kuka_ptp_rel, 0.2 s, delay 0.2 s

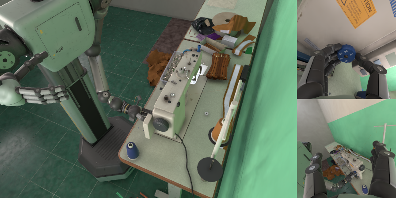R joints 2 54 48 142 -58 39 -162, 364 -196 666, 33 94 -7, 92 -33 -19, 126, tips 0 -75 145, 23 74 147, 0 74 147, -23 74 147. L joints -24 -6 -29 81 43 27 143, 436 111 84, 97 22 -9, 22 -65 73, 44, tips 0 31 143, 23 -21 147, 0 -31 148, -23 -21 148. Torso joints 869. Camera 868 -327 1084, -43 42 -80, 77 63 -8

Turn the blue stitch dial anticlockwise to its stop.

R: PTP_REL {A1 0.04, A2 0.00, A3 0.06, A4 0.08, A5 0.01, A6 0.00, A7 0.12}
L: PTP_REL {A1 0.12, A2 0.35, A3 -0.55, A4 -0.20, A5 0.70, A6 0.22, A7 5.04}
L: GRIP(29.3)
L: SET_thumb({thumb_x 0.0, thumb_y 0.4, thumb_z 1.6})
